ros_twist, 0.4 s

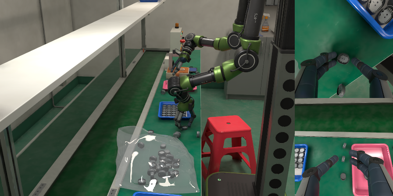R 468 -352 152, 52 7 -85, 14 -99 0, 26, tips 0 -22 145, 12 21 147, -12 21 147. L 368 160 21, 2 1 -100, -77 -64 -2, 36, tips 0 27 146, 12 -26 146, -12 -26 146. Base. Camera 305 1668 749, 16 -92 -36, -99 -16 -2

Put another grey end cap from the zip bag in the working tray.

right_twist: {linear: {x: 0.000, y: 0.000, z: 0.000}, angular: {x: 0.00, y: 0.00, z: 0.00}}
right_gripper: {position: 0.026}
right_thumb: {thumb_x: 0.000, thumb_y: 0.000, thumb_z: 0.000}
right_index: {index_x: 0.000, index_y: 0.000, index_z: 0.000}
right_middle: {middle_x: 0.000, middle_y: 0.000, middle_z: 0.000}
left_twist: {linear: {x: -0.002, y: -0.001, z: -0.001}, angular: {x: 0.00, y: 0.00, z: 0.00}}
left_gripper: {position: 0.025}
left_thumb: {thumb_x: 0.000, thumb_y: -0.017, thumb_z: 0.002}
left_index: {index_x: 0.000, index_y: 0.013, index_z: 0.000}
left_middle: {middle_x: 0.000, middle_y: 0.016, middle_z: 0.000}
cmd_vel: {linear: {x: 0.000, y: 0.000}, angular: {z: 0.000}}
